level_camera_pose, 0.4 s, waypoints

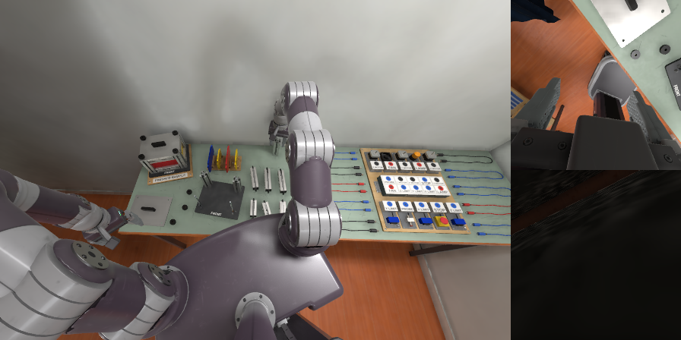R 111 786 607, -1 100 -1, 97 0 -26, 52. L -440 671 145, -1 100 0, 79 0 61, 94. Base. Camera 888, 0 87 49, 100 0 0
R528697402499600499597500474052 L390668286499600500579500561094 B500500500

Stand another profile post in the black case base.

R528696402499600499597500474017
